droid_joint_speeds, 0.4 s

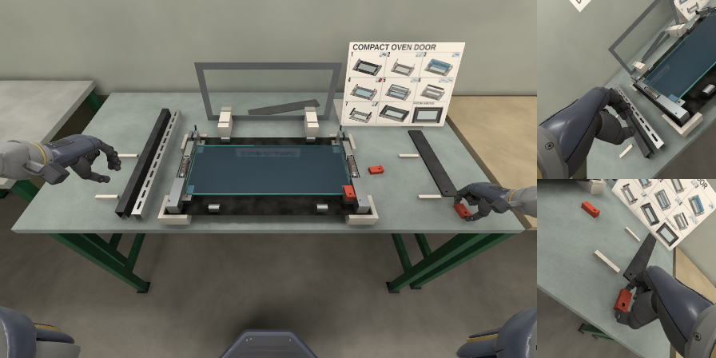R joints 80 67 -87 49 99 -49 -49, 486 -587 835, 0 0 -100, 99 11 0, 24, tips 15 19 124, 15 73 125, 7 43 72, -10 40 64, -21 39 58. L joints 94 79 -83 106 85 -53 -4, 469 372 1030, 17 -5 -98, -95 25 -18, 17, tips 15 -31 125, 23 -63 125, 6 -63 126, -10 -40 66, -21 -40 59. Torso joints 600. Base. Head 0 51. Camera 108 0 1455, 62 0 -78, 0 -100 0

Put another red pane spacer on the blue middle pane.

[0.10, 0.28, -0.04, 0.27, 0.06, -0.14, 0.27, 0.90, 0.000, 0.008, -0.002, 0.001, -0.006, -0.001, 0.000, 0.000, -0.006, 0.000, 0.000, -0.008, 0.001, 0.001, -0.004, 0.00, 0.00, 0.00, 0.00, 0.00, 0.00, 0.00, 0.82, 0.000, 0.000, 0.000, 0.000, 0.000, 0.000, 0.000, 0.000, 0.000, 0.000, 0.000, 0.000, 0.000, 0.000, 0.000, 0.000, 0.000, 0.000, 0.000, 0.00, 0.00]
